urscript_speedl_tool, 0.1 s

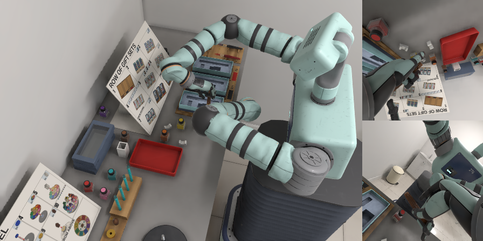R 101 955 848, 25 97 4, 94 -23 -25, 14, tips 13 20 104, 13 58 106, 6 36 62. L 54 992 775, -98 -17 -11, 20 -89 -41, 0, tips 55 -80 67, 20 -39 47, 4 -38 45. Base. Camera 1142, 0 79 61, 100 0 0

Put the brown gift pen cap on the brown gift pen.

speedl(in_tool([0.001, -0.001, -0.067, 0.00, 0.00, 0.00]), a=5) # right
rq_move(210) # right
set_thumb([0.000, 0.000, 0.000]) # right
set_index([0.000, 0.000, 0.000]) # right
set_middle([0.000, 0.000, 0.000]) # right
speedl(in_tool([0.000, 0.000, 0.000, 0.00, 0.00, 0.00]), a=5) # left
rq_move(255) # left
set_thumb([0.000, 0.000, 0.000]) # left
set_index([0.000, 0.000, 0.000]) # left
set_middle([0.000, 0.000, 0.000]) # left
set_base([0.000, 0.000, 0.00])
